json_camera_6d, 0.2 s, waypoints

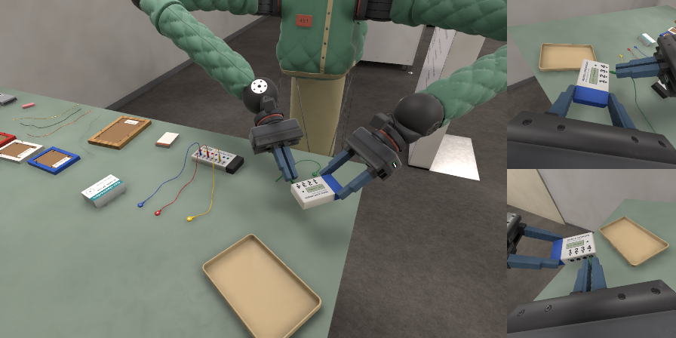R 80 12 656, 31 90 -31, -94 24 -24, 5. L 170 28 632, -74 65 17, -33 -58 74, 59. Camera 1352, -3 -78 -62
{"right": {"position": [0.080, 0.012, 0.656], "rotation": [0.138, -0.369, -0.919, -0.941, 0.240, -0.238], "gripper": 0.005}, "left": {"position": [0.170, 0.028, 0.632], "rotation": [-0.579, -0.498, -0.645, -0.333, -0.578, 0.745], "gripper": 0.059}}

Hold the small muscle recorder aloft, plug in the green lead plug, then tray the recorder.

{"right": {"position": [0.081, 0.014, 0.652], "rotation": [0.138, -0.370, -0.919, -0.941, 0.240, -0.238], "gripper": 0.000}, "left": {"position": [0.170, 0.028, 0.632], "rotation": [-0.578, -0.499, -0.645, -0.333, -0.578, 0.745], "gripper": 0.045}}
